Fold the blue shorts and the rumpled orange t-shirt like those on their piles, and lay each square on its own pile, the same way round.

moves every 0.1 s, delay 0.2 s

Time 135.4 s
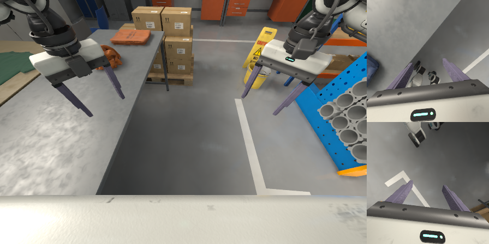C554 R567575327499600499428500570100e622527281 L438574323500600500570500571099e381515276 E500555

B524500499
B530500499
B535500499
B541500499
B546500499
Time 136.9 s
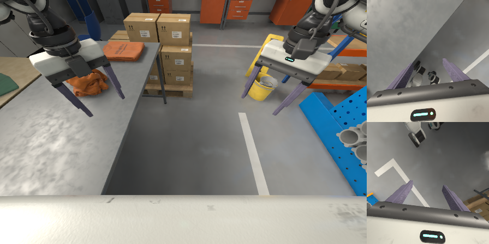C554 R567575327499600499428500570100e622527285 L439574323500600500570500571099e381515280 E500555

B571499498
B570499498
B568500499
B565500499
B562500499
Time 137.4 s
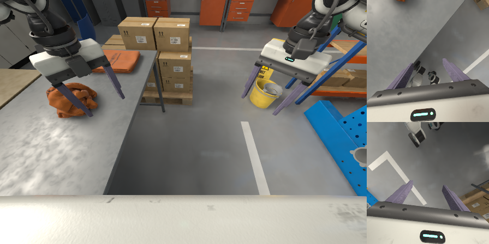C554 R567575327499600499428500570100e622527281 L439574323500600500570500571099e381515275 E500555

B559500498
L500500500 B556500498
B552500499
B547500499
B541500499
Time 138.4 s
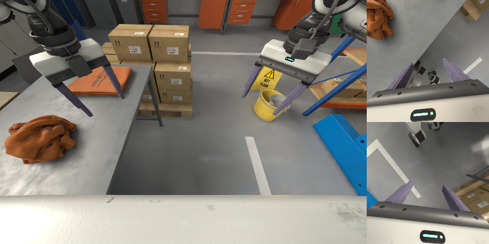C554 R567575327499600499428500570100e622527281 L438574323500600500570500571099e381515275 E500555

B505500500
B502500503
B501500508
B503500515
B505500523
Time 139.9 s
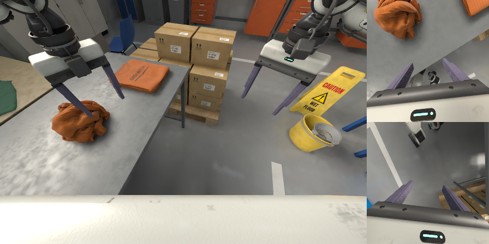C554 R566575327499600499428500570100e620527285 L438574323500600500570500571099e379515273 E500555

Re499495500 B516501577
R499499500 L499500500 B516501579
B516501581
B516501582
B517502582
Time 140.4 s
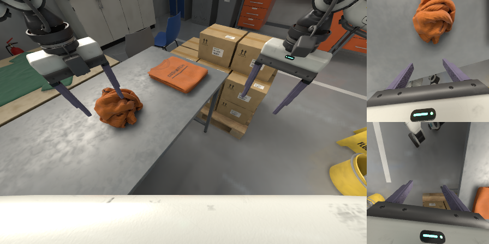C554 R566574327499600498428501570100e622525281 L438573323500600500570500571099e381515275 E500555

B517502582
B516501582
B516501581
B516501578
B515501576
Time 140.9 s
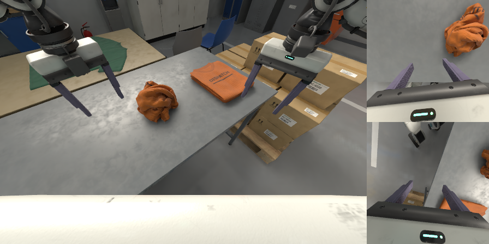C554 R566575327499600498428501570100e622525281 L438573323500600500570500571099e381515275 E500555

B514501573
B514501570
B513501565
B512501561
B512500556
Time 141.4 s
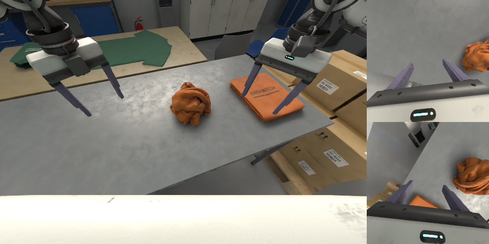C554 R566574327499600498428501570100e620525285 L438573323500600500570500571099e380515272 E500555

B511500551
R501500500500500500500 L501500501 B509500545
B507501539
B506501533
B506500527
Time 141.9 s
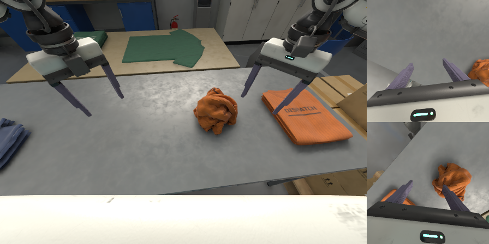C554 R566575327499600498428501570100e622525281 L438573323500600500570500571099e381515275 E500555

R501500500 B504500520
B503500513
R501500499 L501499500 B501500506
hold
hold
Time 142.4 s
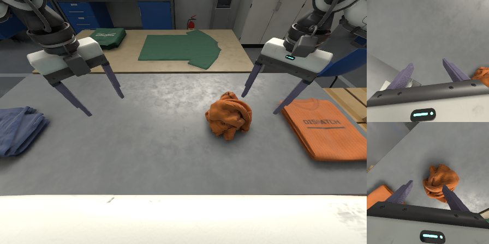C554 R567574327499600498428501570100e622525281 L438573323500600500570500571099e381515275 E500555

hold
hold
R497505498500497500497
R494511496500493500494
R490517495500489500500
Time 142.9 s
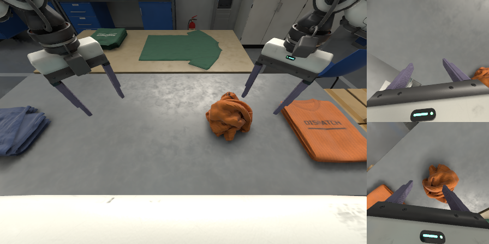C554 R567574327499600498428501570100e622525281 L438573324500600500570500571099e382515275 E500555

R488521494501487500490
R488523494501486500500
R489523494500485500496
R490522494500485500500
R491521495501486500500
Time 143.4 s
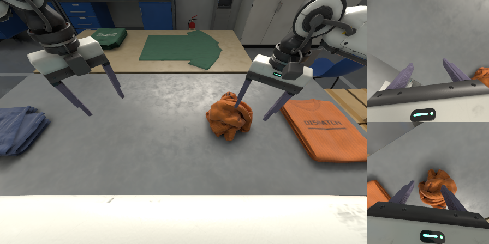C554 R562584324500600499415500553090e622529282 L438573324500600500570500571099e382515275 E500555

R492522496501485500500
R493523497500485500496
R494524496500486500500
R494525497500486501500
R496524497500485501500
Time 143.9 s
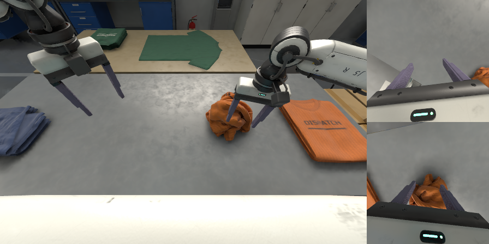C554 R557597322500600500404501527082e621534283 L438573324500600500570500571099e382515275 E500555

R497523498500486500500
R498518499500489500500
R499513499500492500497
R500507500
R500502500500499500500
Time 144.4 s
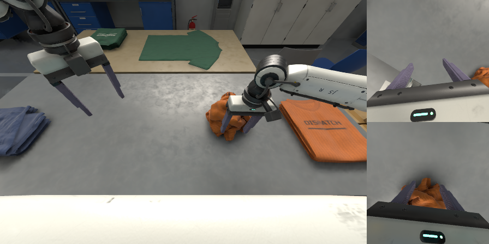C554 R555609320500600500400500501082e620539283 L438573324500600500570500571099e382515275 E500555

hold
hold
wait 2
R501504500500500500496
R502510500500500500486
R504517500e501504498
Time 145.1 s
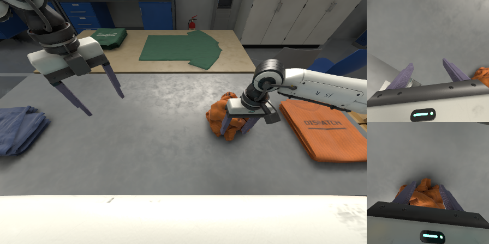C554 R554611320500600500400500498079e620540283 L438573324500600500570500571099e382515275 E500555

R505522501501500500496e502504497
R503524501
R501523501
R500518501
R500513500
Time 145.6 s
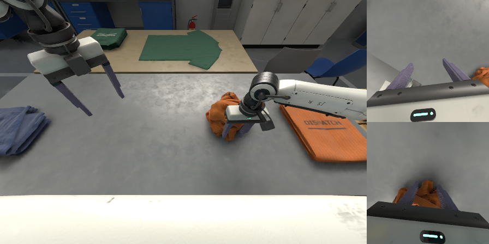C554 R556620321500600500400500498061e620543282 L438573324500600500570500571099e382515275 E500555

R500507500
hold
hold
hold
R499500500500500500487
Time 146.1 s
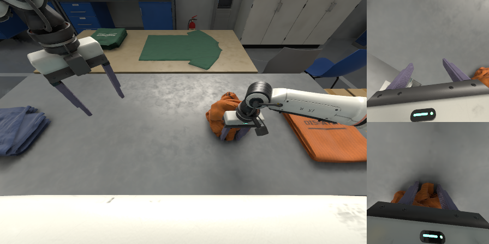C554 R556627321500600500400500497061e619545282 L438573324500600500570500571099e382515275 E500555

hold
R500500500
hold
hold
hold
R500500500500500500488
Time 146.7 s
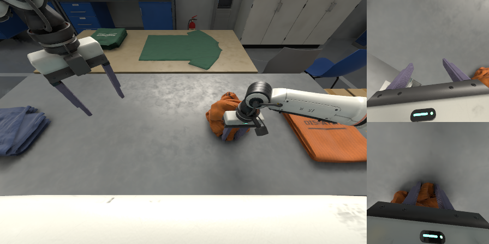C554 R556627321500600500400500497048e619545282 L438573324500600500570500571099e382515275 E500555

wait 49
R500500500500500500490
R500500500500500500490
R500500500500500500490
R500500500500500500496
hold
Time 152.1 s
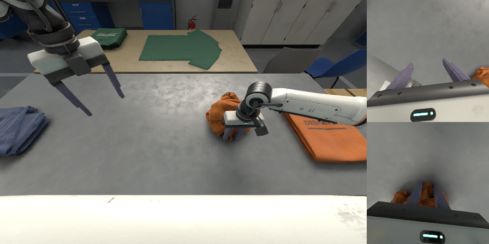C554 R556627321500600500400500497027e619545282 L438573324500600500570500571099e382515275 E500555

hold
R500500500500500500490
R500500500500500500490
R500500500500500500494
R500500500500500500494
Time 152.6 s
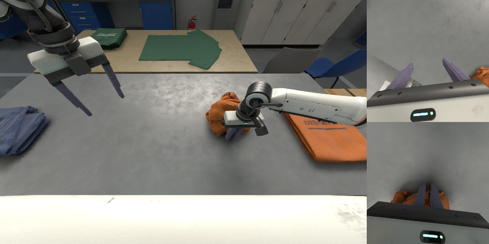C554 R556627321500600500400500497014e619545282 L438573324500600500570500571099e382515275 E500555

hold
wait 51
R499489502501499500500
R498477503503498500500
R497465505505498500500
R497457506506497501500
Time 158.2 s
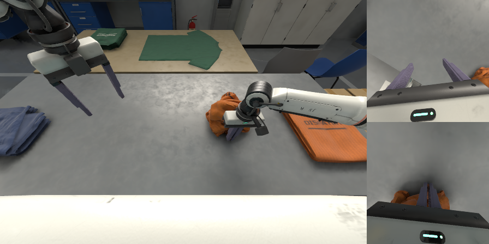C554 R556626321500600501400500497005e620544282 L438573324500600500570500571099e382515275 E500555

R496452506506497501500
R495452506506497500500
R494452506506497500500
R493452505507497501500
R493452504510497501500
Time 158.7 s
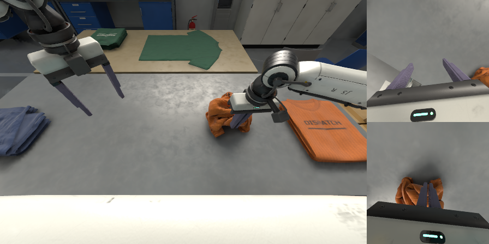C554 R554604324499599511400500492005e622536282 L438573324500600500570500571099e381515275 E500555

R493452503513497502500e504479494
R492451503514497502500
R491451504514497502500
R490452504513497503500
R490451503513497503500
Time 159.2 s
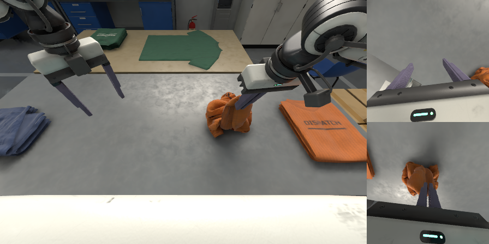C554 R550574326495594533401499486005e623525280 L438573324500600500570500571099e382515275 E500555

R490451503513498502500
R489451502513498502500
R488451503514497502500e496480498
R489451503514497502500
R489450503514497503500
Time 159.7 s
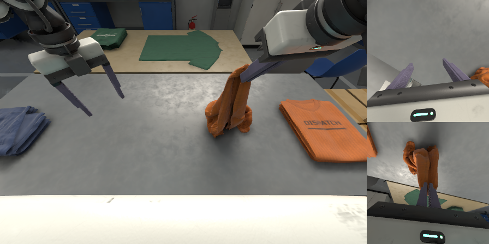C554 R544547328488583555402499481005e622516279 L438573324500600500570500571099e382515275 E500555

R489449503514497504500
R488450502514497504500
R488450502513497504500
R488449502513497504500
R488449502514497504500
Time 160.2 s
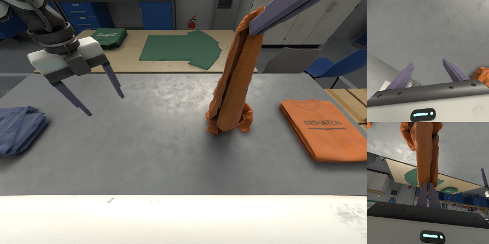C554 R538519329480564574403499475005e619507278 L438573324500600500570500571099e382515275 E500555

R488449502515497504500e495486497
R488449502515497505500e496487496
R487449502514496505500
R487448502514496504500
R487449502514497504500
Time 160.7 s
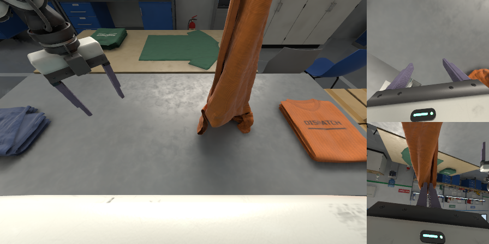C554 R532493330473544585405499470005e616499278 L438573324500600500570500571099e382515275 E500555

R487449502514497505500
R487449502513496505500
R488449502510496504500
R488450502508496504500
R487450501508496504500
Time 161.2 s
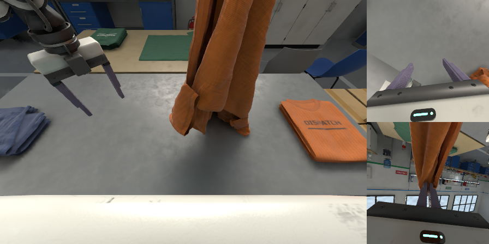C554 R525465331464519591407499463005e611493279 L438573324500600500570500571099e382515275 E500555

R488450502509496504500
R488450502509496504500
R488451502508496504500
R487450501508496504500
R487450501509496504500
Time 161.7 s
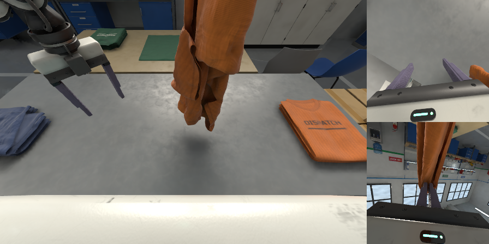C554 R517434332456501590410499456005e602485280 L438573324500600500570500571099e382515275 E500555

R488452501509496504500
R491461501507496503500
R494472501505497503500
R497486501503499502500
R499495500
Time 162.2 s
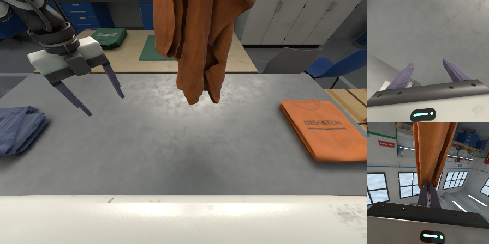C554 R511409333449486585414500449005e591478279 L438573324500600500570500571099e382515275 E500555

hold
hold
hold
hold
hold
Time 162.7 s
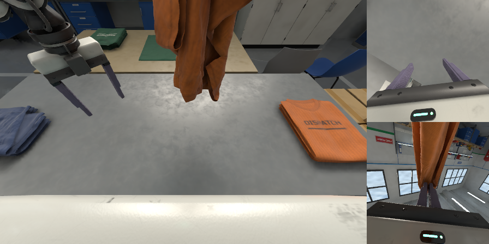C554 R510405333449483584415500448005e589477279 L438573324500600500570500571099e382515275 E500555

hold
E500498
E500483
E500454
E500420
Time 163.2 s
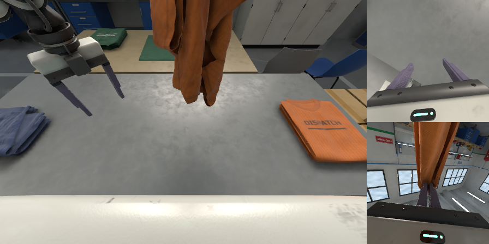C554 R510405333449483584415500448005e589477279 L438573323500600500570500571099e382515275 E500555

E500392
E500377
E500378
E500396
E500427
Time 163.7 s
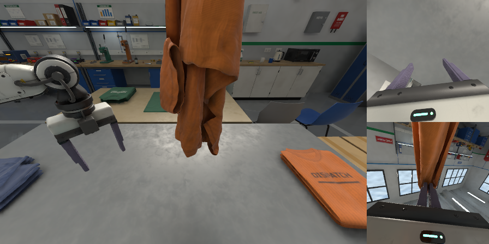C529 R510413327449483584414500448005e590484273 L439580318500600500570500571099e382522270 E500530

hold
hold
hold
hold
hold
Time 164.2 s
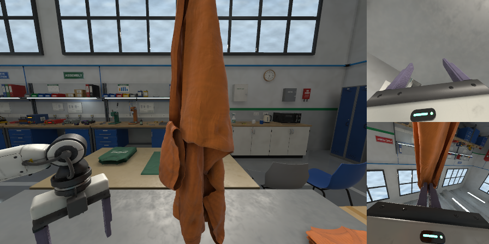C507 R511421325449483584414500448005e590493271 L439589316500600500571500571099e382531268 E500509

hold
hold
hold
hold
hold
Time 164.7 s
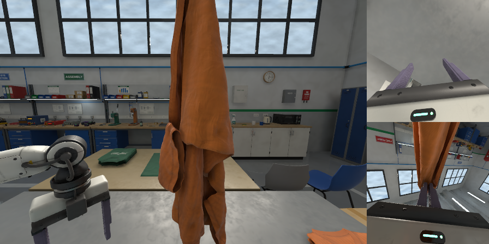C507 R511421325449483584414500448005e590493271 L439589316500600500571500571099e382531268 E500508

hold
hold
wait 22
L501498499499498498500
L502496498498495495500
L502493497497492492500
